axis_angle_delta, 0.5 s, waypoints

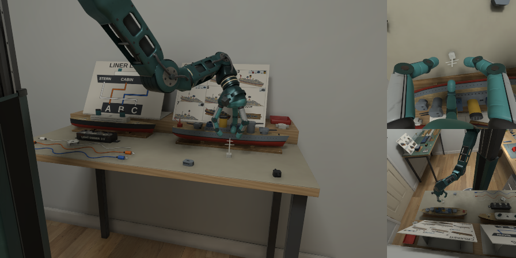R 523 164 93, 0 0 -100, -35 94 -1, 56, tips 0 -37 152, 31 18 153, -32 18 153. Base. Camera 159 -597 322, 28 93 -26, 96 -28 2

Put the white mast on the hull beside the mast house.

position: 0.0 0.1 -3.1; rotation: 0.36 -0.58 0.73 0.1; gripper: 3.6; thumb: 0.0 0.9 -0.1; index: -0.8 -0.4 -0.2; middle: 0.8 -0.5 -0.1
base: 0.0 0.0 0.0
